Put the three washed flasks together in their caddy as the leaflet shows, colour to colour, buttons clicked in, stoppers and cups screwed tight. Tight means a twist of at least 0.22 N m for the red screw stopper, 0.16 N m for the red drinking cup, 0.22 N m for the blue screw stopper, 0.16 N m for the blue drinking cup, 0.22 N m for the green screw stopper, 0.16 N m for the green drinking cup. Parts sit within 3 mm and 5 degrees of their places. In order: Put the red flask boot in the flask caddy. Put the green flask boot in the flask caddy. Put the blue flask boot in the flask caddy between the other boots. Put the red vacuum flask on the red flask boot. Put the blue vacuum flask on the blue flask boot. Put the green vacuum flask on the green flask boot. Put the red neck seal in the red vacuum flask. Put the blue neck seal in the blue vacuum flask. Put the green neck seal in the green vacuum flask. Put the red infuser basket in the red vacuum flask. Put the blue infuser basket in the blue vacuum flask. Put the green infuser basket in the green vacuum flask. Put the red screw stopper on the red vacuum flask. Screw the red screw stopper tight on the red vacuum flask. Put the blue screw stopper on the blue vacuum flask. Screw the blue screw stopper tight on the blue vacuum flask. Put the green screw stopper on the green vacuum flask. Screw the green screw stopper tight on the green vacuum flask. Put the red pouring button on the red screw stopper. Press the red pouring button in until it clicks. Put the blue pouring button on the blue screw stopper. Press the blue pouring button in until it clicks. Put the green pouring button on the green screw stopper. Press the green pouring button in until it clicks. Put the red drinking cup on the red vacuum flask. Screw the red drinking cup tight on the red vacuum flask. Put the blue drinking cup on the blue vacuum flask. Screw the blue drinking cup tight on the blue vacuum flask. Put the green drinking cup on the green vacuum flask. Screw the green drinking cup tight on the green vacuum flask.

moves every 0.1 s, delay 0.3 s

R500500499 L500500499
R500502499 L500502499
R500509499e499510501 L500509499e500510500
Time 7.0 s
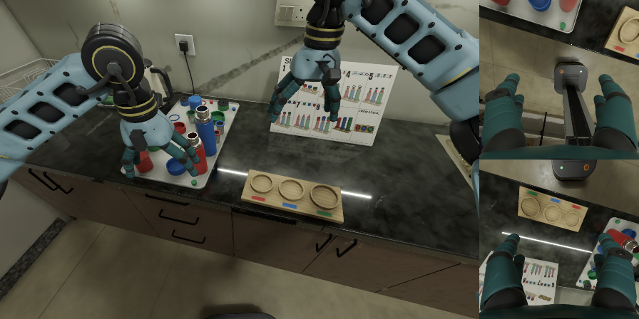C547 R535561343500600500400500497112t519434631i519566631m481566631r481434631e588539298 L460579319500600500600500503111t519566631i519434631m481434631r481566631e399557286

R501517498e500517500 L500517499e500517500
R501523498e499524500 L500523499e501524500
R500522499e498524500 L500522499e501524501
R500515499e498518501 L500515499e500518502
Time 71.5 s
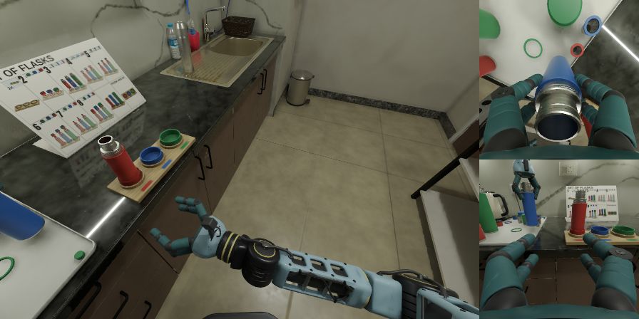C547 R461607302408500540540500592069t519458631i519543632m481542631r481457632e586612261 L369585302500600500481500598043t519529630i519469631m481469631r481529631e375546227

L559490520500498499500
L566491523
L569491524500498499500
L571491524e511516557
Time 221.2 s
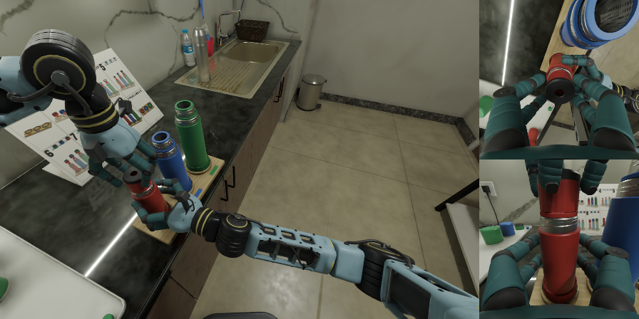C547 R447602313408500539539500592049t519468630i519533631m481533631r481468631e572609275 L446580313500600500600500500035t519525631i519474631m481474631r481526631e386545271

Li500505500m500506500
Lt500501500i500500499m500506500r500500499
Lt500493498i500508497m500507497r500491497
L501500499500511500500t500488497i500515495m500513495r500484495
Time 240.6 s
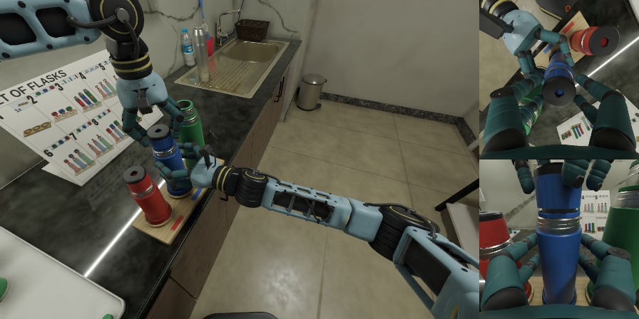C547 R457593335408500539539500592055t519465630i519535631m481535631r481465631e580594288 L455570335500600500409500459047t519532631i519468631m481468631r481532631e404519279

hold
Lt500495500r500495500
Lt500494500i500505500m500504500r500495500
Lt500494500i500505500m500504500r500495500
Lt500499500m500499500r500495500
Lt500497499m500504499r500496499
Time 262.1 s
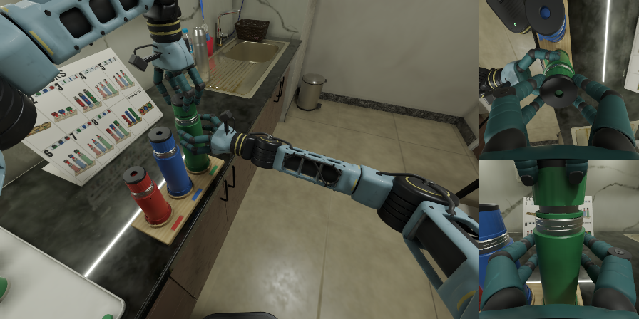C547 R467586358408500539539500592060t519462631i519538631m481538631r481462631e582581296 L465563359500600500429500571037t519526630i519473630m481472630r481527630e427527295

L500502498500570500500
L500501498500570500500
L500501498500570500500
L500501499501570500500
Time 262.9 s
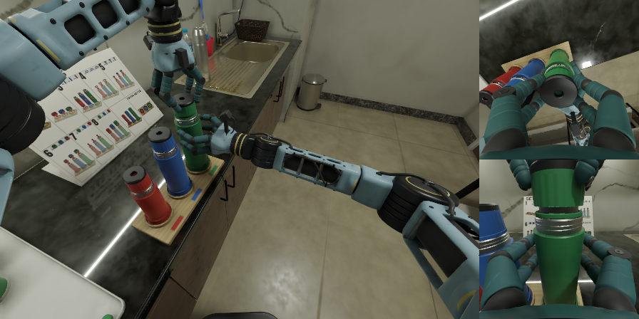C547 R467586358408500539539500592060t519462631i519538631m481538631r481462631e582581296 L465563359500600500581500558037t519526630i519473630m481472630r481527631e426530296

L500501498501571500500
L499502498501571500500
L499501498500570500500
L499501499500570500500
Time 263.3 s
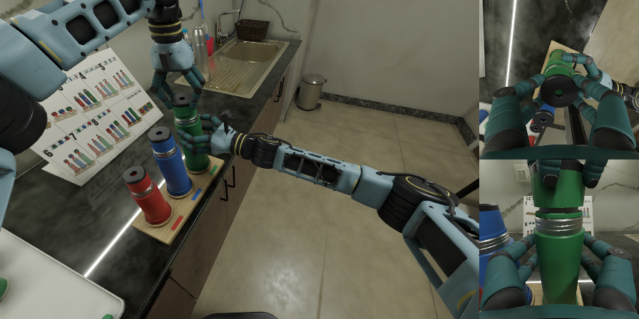C547 R467586358408500539539500592060t519462631i519538631m481538631r481462631e582581296 L466563359500600500597500475037t519526630i519473630m481472630r481527631e427530296

L500501499500570500500
L499501499500570500500
L499501499500568500500
L499501499500558500500
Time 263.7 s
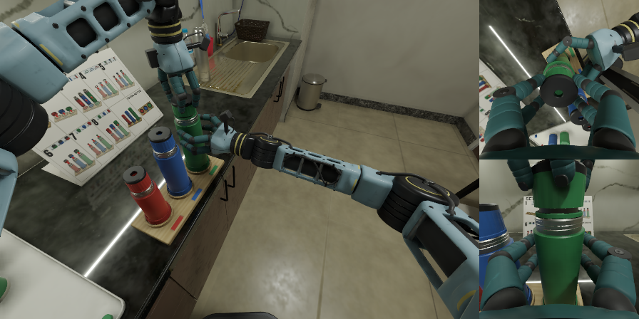C547 R467586358408500539539500592060t519462631i519538631m481538631r481462631e582581296 L466563359500600501543500410037t519526630i519473630m481472630r481527631e426531296

L500501499500544500500
L499501499500526500500
L499501499500512500500t499488497i501522493m501523493r501478493
Li501522493m501523493r501478493
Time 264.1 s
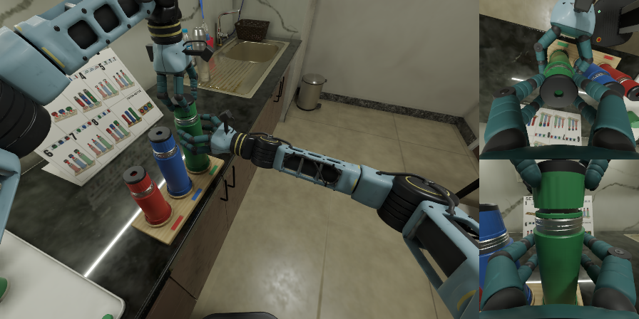C547 R467586358408500539539500592060t519462631i519538631m481538631r481462631e582581296 L466564359500600500472501404037t519526630i519473630m481472630r481527630e426532297

Li501522493m501522493r501478493
Li501522493m501522493r501478493
Lt500490498i501517495m501517496r501483496
Lt500497500i500506499m500506499r500494499
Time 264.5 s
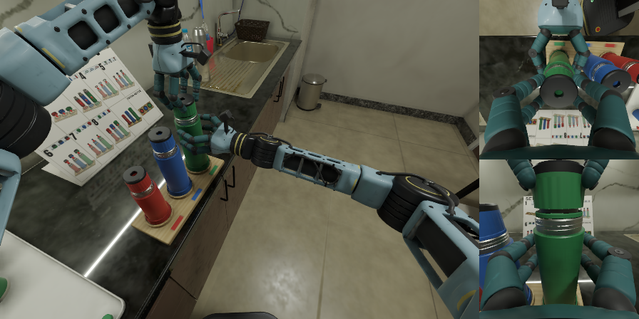C547 R466586358408500539539500592060t519462631i519538631m481538631r481462631e582581296 L465564359500600500462500408038t519527630i519473630m481472630r481528631e426532297

L500500499500496500500t500501500i500499500m500499500r500501500
L500500499500477500500t500503500i500497500m500497500r500503500
L500499499500454500500t500505500i500495500m500495500r500505500
L499499499500438500500t500507500i500494500m500494500r500506500
L499499499500433500500t499506500i500493500r500507500
L500499498500432500500i500496500m500498500r500504500
L500499498500431500500i500499500r500501500e502495499
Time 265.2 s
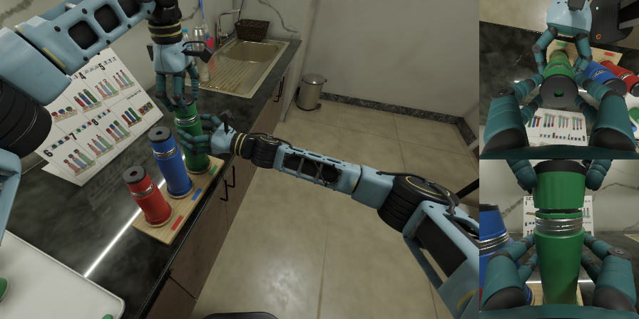C547 R467586358408500539539500592060t519462631i519538631m481538631r481462631e582581296 L466564359500600500496500400046t519531630i519469630m481468631r481531631e426532297

L500500498500431500500t500500501i500500501
L500500499500431500500
L500500499500432500500
L500499499500432500500
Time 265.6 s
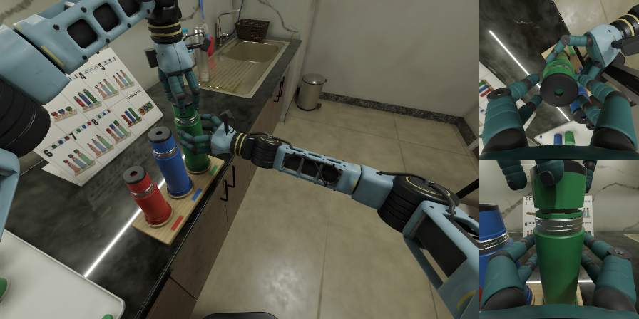C547 R467586358408500539539500592060t519462631i519538631m481538631r481462631e582581296 L465563359500600500573500432055t518536630i519464630m481465631r481536631e426530296

L500499498500432500500
L500499498500432500500
L500500498500432500500
L500500499500431500500
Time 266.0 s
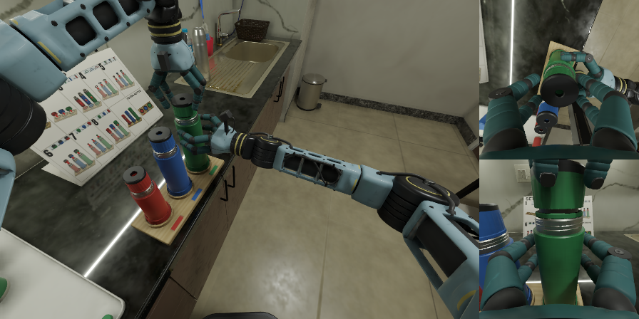C547 R467586358408500539539500592060t519462631i519538631m481538631r481462631e582581296 L465563359500600500599500511055t518535631i519464631m481465631r481535631e426530296

L500500499500431500500
L500500499500431500500
L500500498500432500500
L500499498500432500500
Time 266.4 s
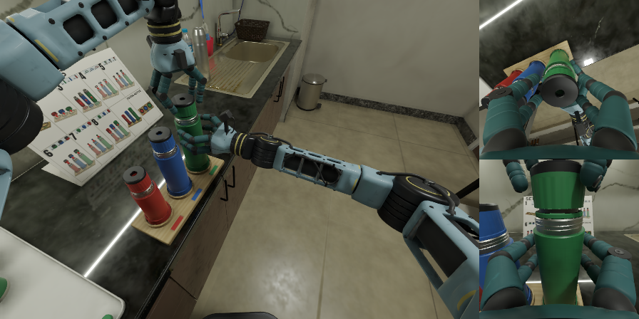C547 R467586358408500539539500592060t519462631i519538631m481538631r481462631e582581296 L465563359500600500557500582055t518535631i519464631m481465631r481535631e426529296

L500499498500432500500e504494500
L501499499500432500500
L501500499500432500500
L500499499500432500500
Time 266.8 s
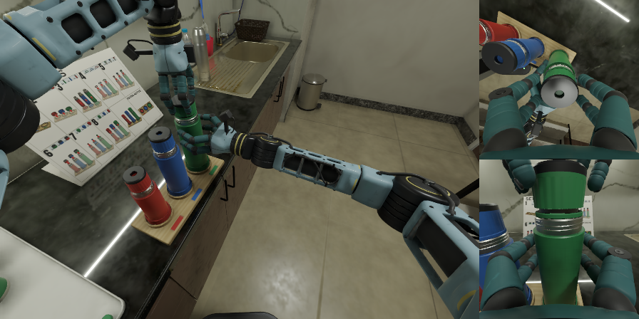C547 R467586358408500539539500592060t519462631i519538631m481538631r481462631e582581296 L465563359500600501465500594055t518535631i519464631m481465631r481535631e426528295

L500500499499431499500
L499500499500431499500
L500500498500431500500
L500499498500434500500
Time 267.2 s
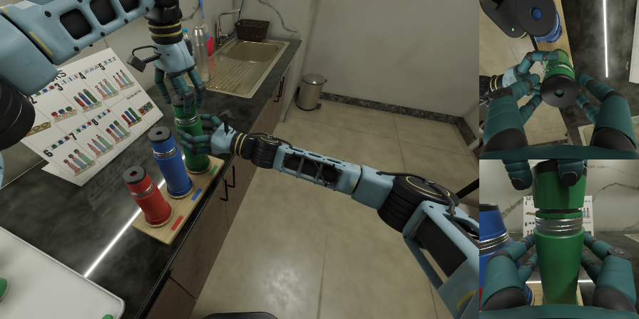C547 R467586358408500539539500592060t519462631i519538631m481538631r481462631e582581296 L465563359500600501410500545055t518535631i519464631m481465631r481535631e427526295

L500499498500444500500
L500499499500457500500
L500500499500474500500
hold
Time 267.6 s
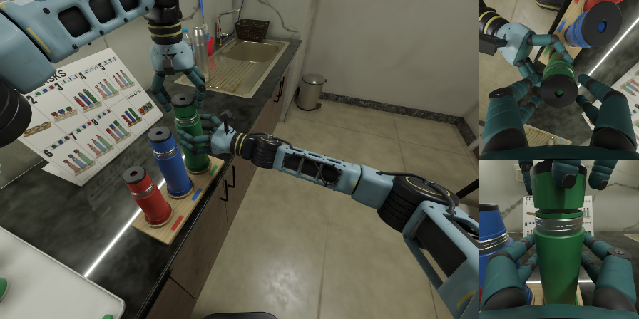C547 R467586358408500539539500592060t519462631i519538631m481538631r481462631e582581296 L465563359500600500411500455055t518535631i519464631m481465631r481535631e427525294

hold
hold
hold
hold
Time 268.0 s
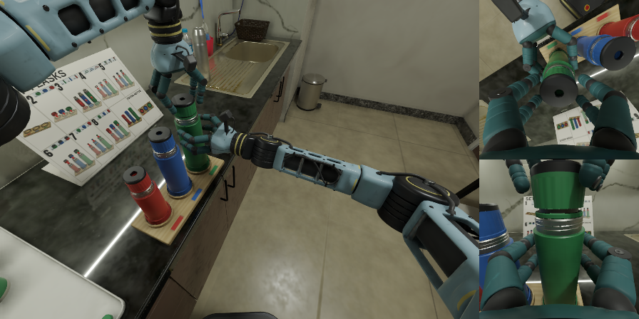C547 R467586358408500539539500592060t519462631i519538631m481538631r481462631e582581296 L465564359500600500423500436055t518535631i519464631m481465631r481535631e427525294

hold
L499500498
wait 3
Lt500495500i500505500m500505501r500495501
hold
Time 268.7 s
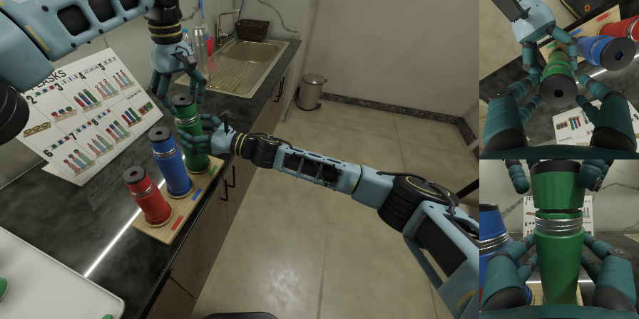C547 R467586358408500539539500592060t519462631i519538631m481538631r481462631e582581296 L465564359500600500423500436055t518535631i519464631m481465631r481535631e427525294

Lt500495499m500505500r500495500
Lt500495500i500505500m500505500r500495500
Lt500495500i500506500m500505500r500495500
Lt500498500i500501500m500501500r500495500
Li500504499m500503499r500497499
Lt500495499i500510498m500510498r500492498
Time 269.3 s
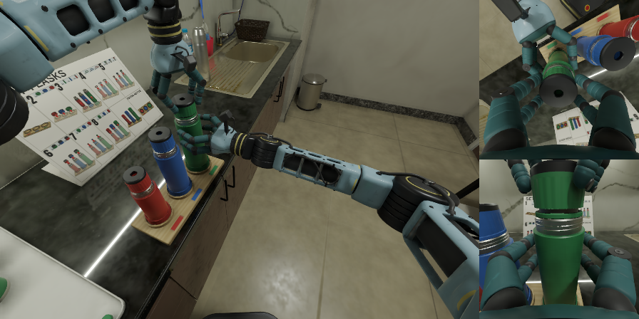C547 R467586358408500539539500592060t519462631i519538631m481538631r481462631e582581296 L465564359500600500423500436044t518529631i519469632m481469632r481529632e427525294

L500500499500504500500t500491497i500516496m500516496r500486496
L500500498500524500500t500490497i500517496m500517496r500485496
L500500498500547500500
L500500498500563500500t500491498
L500500498500568500500
L500500498500569500500
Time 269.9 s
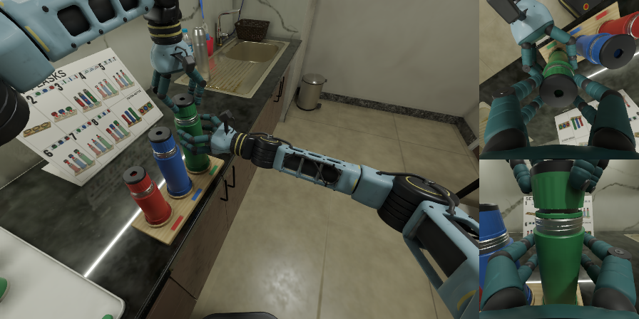C547 R467586358408500539539500592060t519462631i519538631m481538631r481462631e582581296 L465564359500600500413500450041t519527630i519470631m481471631r481527631e426525294

L500500498500569500500
L500500499500569500500e503502501
L500500498500569501500
L500500498500570501500
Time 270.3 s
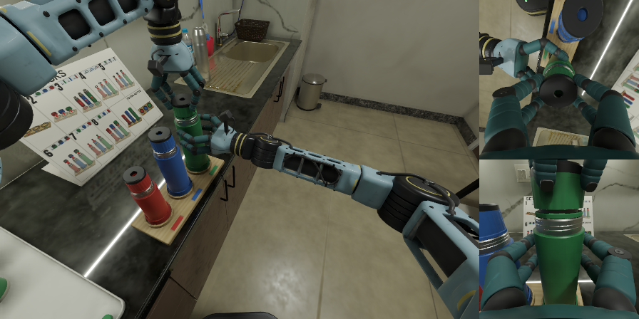C547 R467586358408500539539500592060t519462631i519538631m481538631r481462631e582581296 L465564359500600500405500531040t519527630i519471631m481471631r481527631e426527295

L500500498500570500500
L499500498500569500500
L499500498501569500500
L499500498501569500500
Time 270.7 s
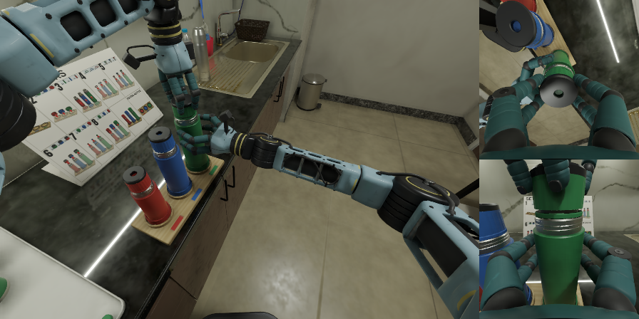C547 R466586358408500539539500592060t519462631i519538631m481538631r481462631e582581296 L465564359500600500463500593040t519527630i519471631m481472631r481527631e426528295

L499500499501569500500
L500500499500569500500
L500500499500569501500
L500500498500570501500
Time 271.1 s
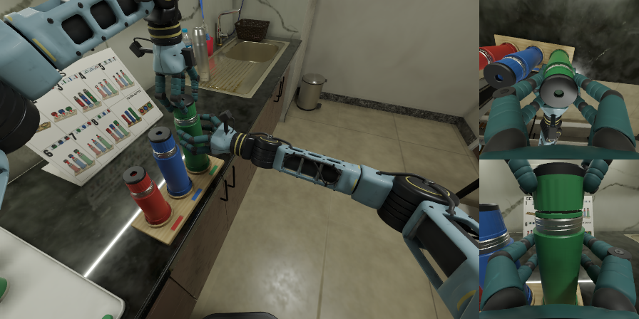C547 R466586358408500539539500592060t519462631i519538631m481538631r481462631e582581296 L465564359500600500547500588040t519528630i519471631m481472631r481528631e426529295

L499500498501570500500
L499500498501569500500
L499500499500569500500
L500500499500569500500
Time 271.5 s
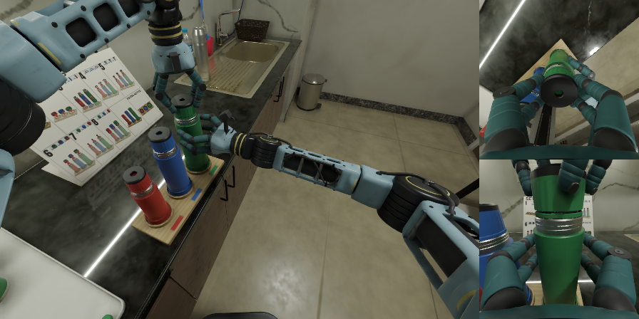C547 R466586358408500539539500592060t519462631i519538631m481538631r481462631e582581296 L465564358500600500599500510040t519528630i519471631m481472631r481528631e426531296

L500500499500569500500
L500500499500569500500
L499500498500569500500
L500500498500569500500
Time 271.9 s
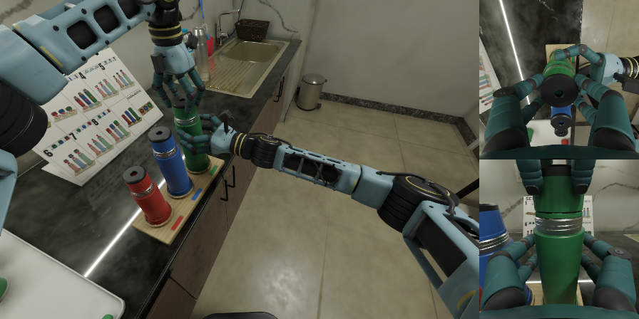C547 R466586358408500539539500592060t519462631i519538631m481538631r481462631e582581296 L465564359500600500572500431040t519528630i519471631m481472631r481528631e426532296

L500500499500568500500
L500500499500558500500
L500500499500544500500
L500500498500526500500
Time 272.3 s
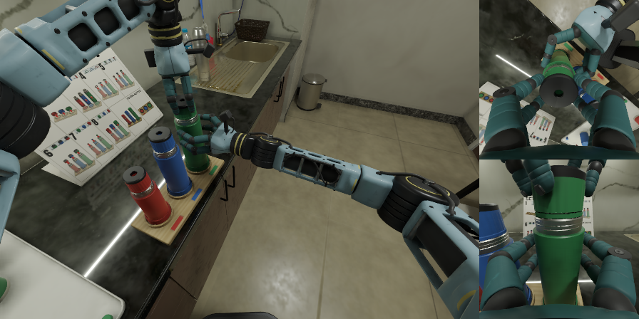C547 R466586358408500539539500592060t519462631i519538631m481538631r481462631e582581296 L465565358500600500505500400040t519528630i519471631m481472631r481528631e426533297

hold
hold
hold
hold
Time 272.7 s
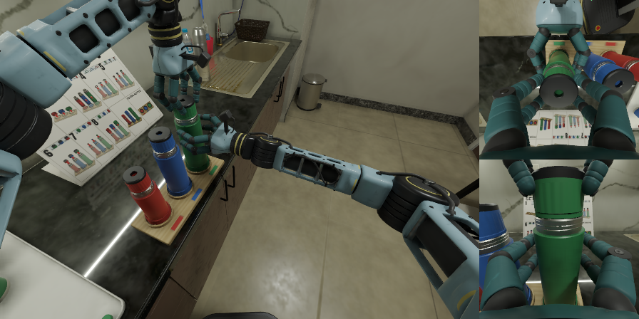C547 R467586358408500539539500592060t519462631i519538631m481538631r481462631e582581296 L465565359500600500456500410040t519528630i519471631m481472631r481528631e426533297

L500499499t500495500i500508499m500507499r500493499
L500498499500496500500t500499500i500499500m500501500r500501500
L500498498500479500500t500502500i500498500m500498500r500502500
L500499498500460500500t500504500i500496500m500496500r500504500e501496499
L500499498500446500500t500506500i500495500m500494500r500506500
L500500499500441500500t499506500i500495500m500495500r500506500
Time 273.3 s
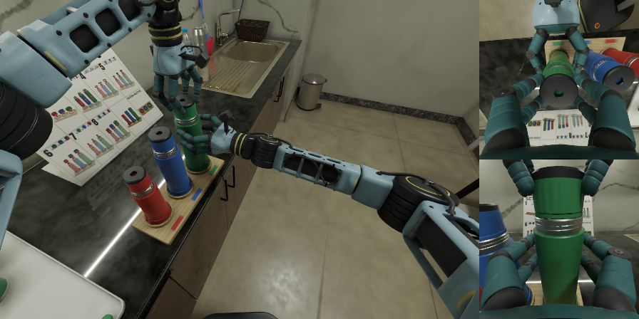C547 R467586358408500539539500592060t519462631i519538631m481538631r481462631e582581296 L465565359500600500458500409043t519528631i519470631m481471631r481529631e426533297

L500500499500440500500t499504500i500497500r500504500
L500500499500440500500i500499500m500499500
L500499498500440500500
L500499498500440500500
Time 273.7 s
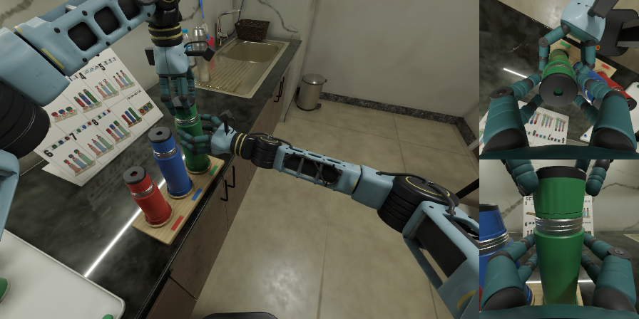C547 R467587358408500539539500592060t519462631i519538631m481538631r481462631e582581296 L465565359500600500522500403053t519535631i519465631m481465631r481534631e426532297

L500499499500440500500
L500500499501440500500
L500500499501441500500
L500500498500442500500
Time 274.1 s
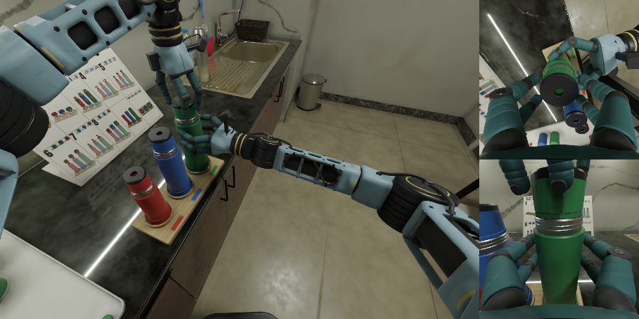C547 R467587358408500539539500592060t519462631i519538631m481538631r481462631e582581296 L465565359500600500588500452055t518535631i519464631m481465631r481535631e426531296

L500500498500451500500
L500500499500462500500
L500499499500478500500
hold
